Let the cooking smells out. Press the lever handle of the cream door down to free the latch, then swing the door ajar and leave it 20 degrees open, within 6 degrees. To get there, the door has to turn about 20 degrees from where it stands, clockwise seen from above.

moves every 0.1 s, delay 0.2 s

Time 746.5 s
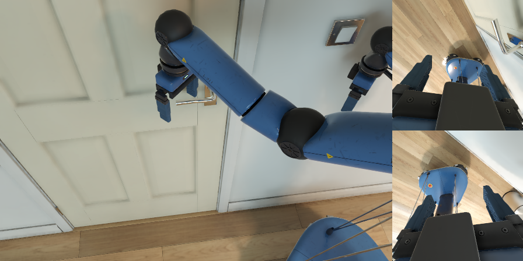C554 R623699420500600500562500578094e683665374 L490663388500600500562500579094e550628341

hold
L503503501503498500500
L507509503507495500500
L510515505511493500500
L512518507514491500500
L512518508515489500500
L511517508515489500500
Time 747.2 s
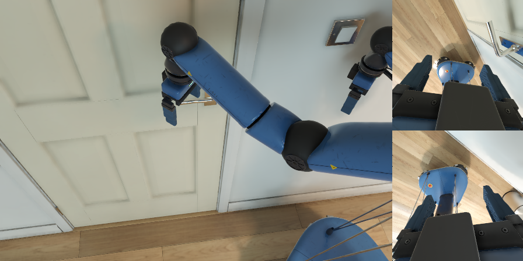C554 R623699421500600500562500578094e683665374 L494668390500599513555490583094e553633337

L510517508516490500500
L509516509516490500500
L508514509515489500500
L507513508516489500500
L506512508516490500500
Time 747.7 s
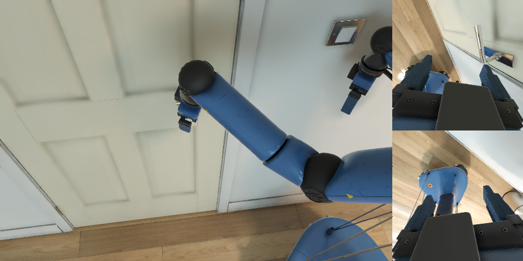C554 R623699421500600500562500578094e683665374 L499677394495591540537464586094e563647327

L505511508516490500500
L504510508516490500500
L504509508515489500500
L503508508515489500500
L502507509516490500500
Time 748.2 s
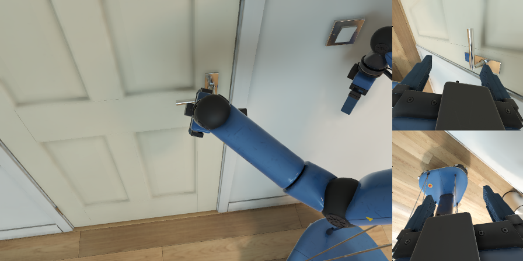C554 R623699420500600500562500578094e683665374 L502684399485576564520439577094e574656318

L500506508516490500500
L499505508516489500500
L498504508516489500500
L498503507515489500500
L497502507514490500500
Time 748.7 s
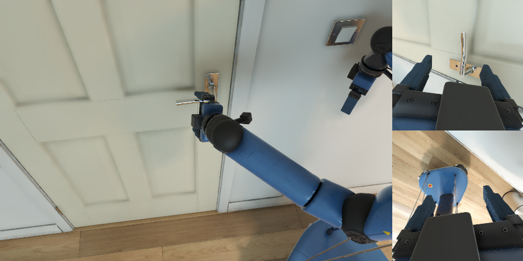C554 R623699421500600500562500578094e683665374 L502687404471554579505419558094e584661312

L497501507514491501500
L497501505511493501500
L497500503508495500500
L498499502505496500500
hold
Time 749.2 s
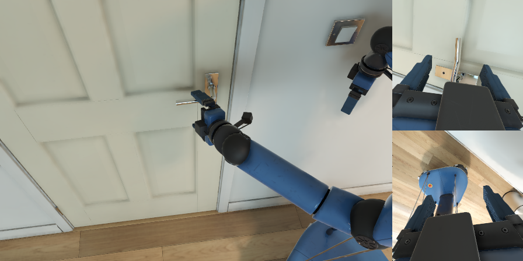C554 R623699421500600500562500578094e683665374 L501688407458535584497407537094e589662310

L500500500500500500500
hold
L500500500500500500460
L497504509500500500460
L491510521500500500460
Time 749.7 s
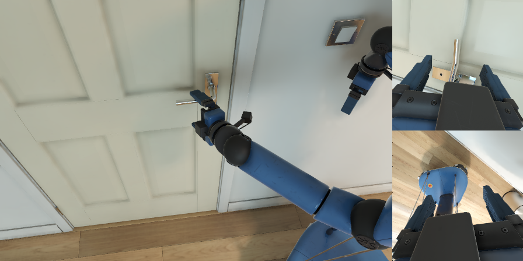C554 R623699421500600500562500578094e683665374 L500688407456532584496406534094e589662310

L486511528
L484512529
L487510523500500500460
L492506515500500500460
L496502507499500500460
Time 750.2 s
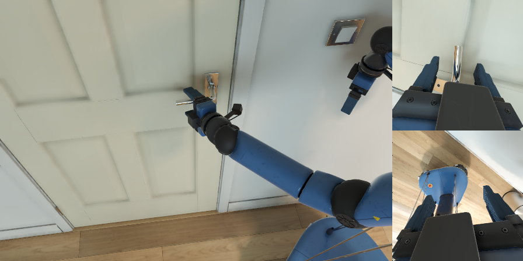C554 R623699421500600500562500578094e683665374 L494693420456532584496406534062e581658318

R501499499 L499500502499500500460
L501500499500500500460
hold
L501500500500500500500
hold
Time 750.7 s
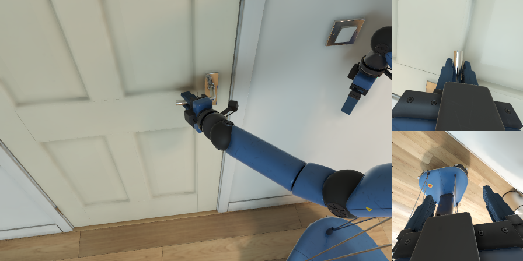C554 R623699420500600500562500578094e683665374 L493695423455532583496406534021e577655323

hold
L501505500501500494500
L502511501502500487500
L504514501502501484500
L505515501503501482500
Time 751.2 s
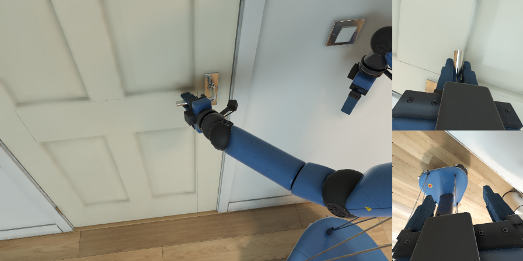C554 R623699420500600500562500578094e683665374 L493696423457535584488406533020e577655323

L506516501503501481500
L507515501502500482500
L509515501502500482500
L510515501502500482500
L511513501502501483500
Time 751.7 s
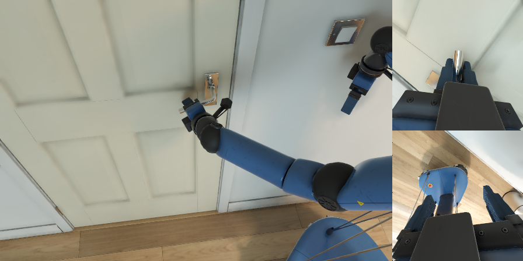C554 R623699420500600500562500578094e683665374 L495703423471543585457414529020e571652325

L511512501502501485500
L508508498501501492500
L506504493500502498500
L505503485500503500500
L505503479500504501500
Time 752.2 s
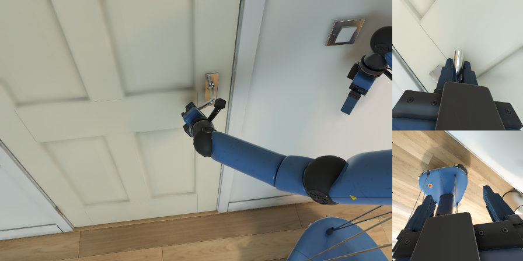C554 R623699421500600500562500578094e683665374 L498708423483546587437427527020e567649327

L505502472500505501500
L504502467499506502500
L501498465499507507500
L497495464499507514500
L495492465500506517500
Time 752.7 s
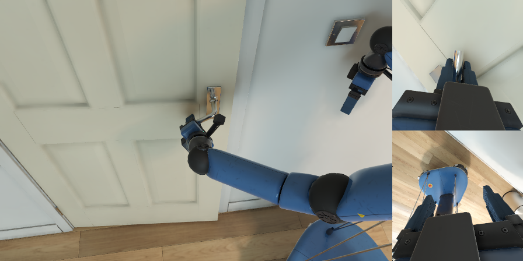C554 R623699421500600500562500578094e683665374 L498707409490546588441426532020e569653319

L494492465500506517500
L494491466501507517500
L493491466501507517500
L493490466501506517500
L492490466502506517500
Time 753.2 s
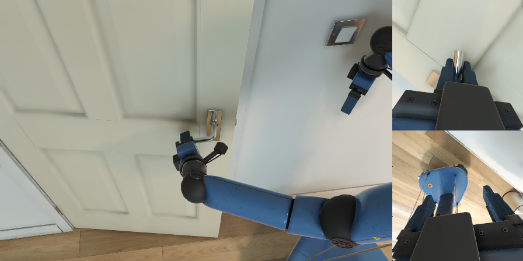C554 R623699421500600500562500578094e683665374 L494702389488542590469412537020e573657309

L493491469502506515500
L494492473502505513500
L495493480502504511500
L497495485502503509500
L498497490501502506500
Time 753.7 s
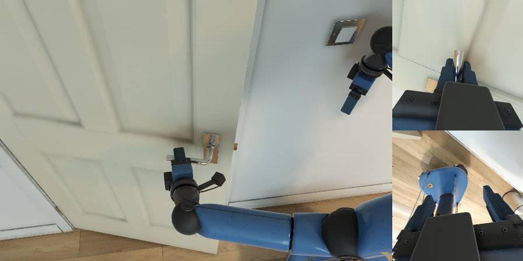C554 R623699420500600500562500578094e683665374 L489696372488535593498407535020e572658303

L499499494501501504500
L500500497
hold
hold
L501501500500500501532
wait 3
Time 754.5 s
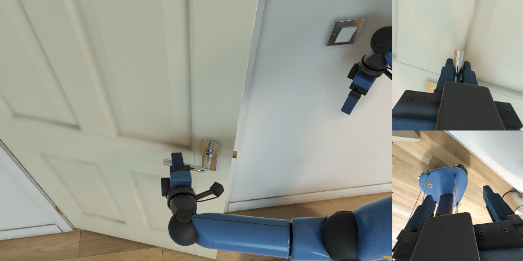C554 R623699421500600500562500578094e683665374 L487695369488533594505406534020e572658301

hold
hold
hold
hold
L501498494
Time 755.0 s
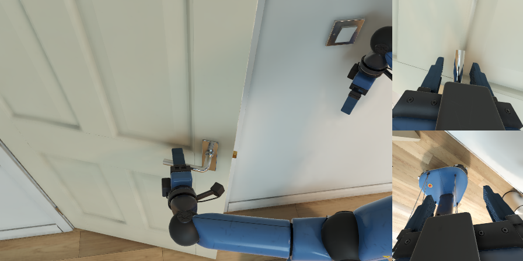C554 R623699421500600500562500578094e683665374 L488695369487533594506406534052e572658301

L502494484
L504490474
L506488466
L507487462
L506486460
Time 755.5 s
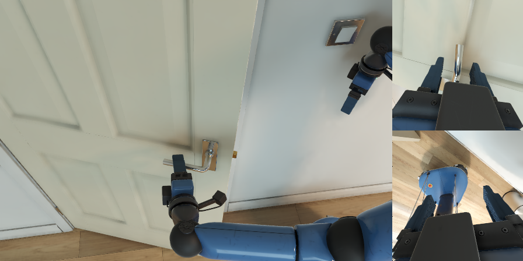C554 R623699421500600500562500578094e683665374 L489692360487533594506406534052e574659298

L505487465
L504491475
L502495486
L501497495
hold
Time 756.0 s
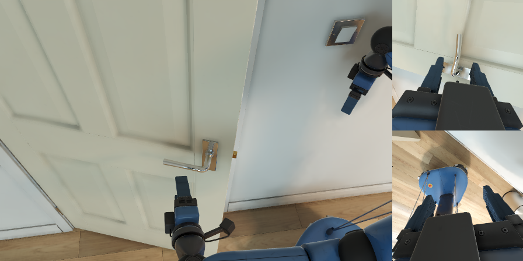C554 R623699420500600500562500578094e683665374 L491686342487533594506406534052e578660293

L500500500
hold
hold
hold
hold
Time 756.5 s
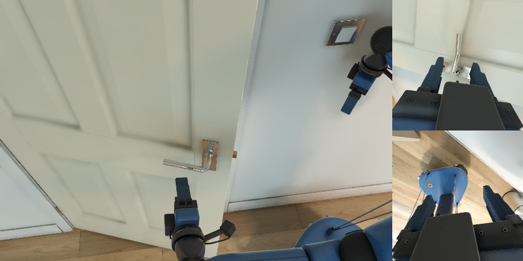C554 R623699421500600500562500578094e683665374 L491686342487533594506406534052e578660292

hold
hold
hold
hold
hold
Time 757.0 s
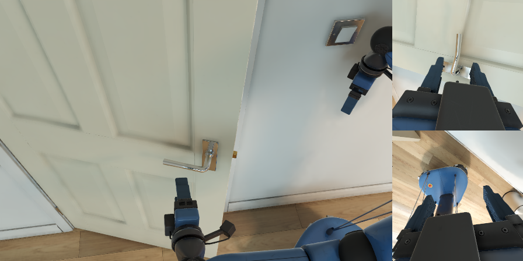C554 R623699421500600500562500578094e683665374 L491686341487533594506406534052e578660292

done
